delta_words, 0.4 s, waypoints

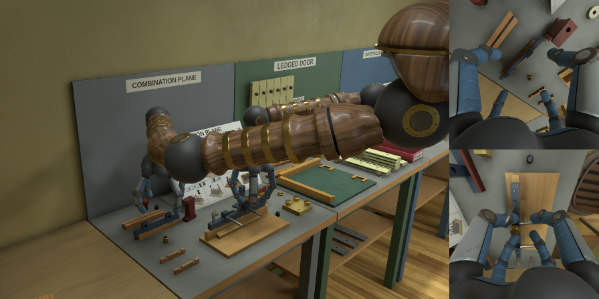R 101 616 1245, -1 100 -1, -3 -1 -100, 41, tips 0 -30 178, 30 1 179, 0 31 179, -35 7 180. L -202 612 1207, 0 100 0, 73 0 69, 129, tips 0 75 179, 74 0 179, 0 -74 179, -74 0 179. Base. Camera 728, 0 33 94, 100 -1 0

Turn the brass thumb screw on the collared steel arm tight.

R left 21 down 1 away 30 tipaway 1 tipright 1 open 1t500499500i501499500m500500500r508490498 L left 1 down 1 tipaway 0 open 1t500500500i500500500m500500500r500500500 B500500499
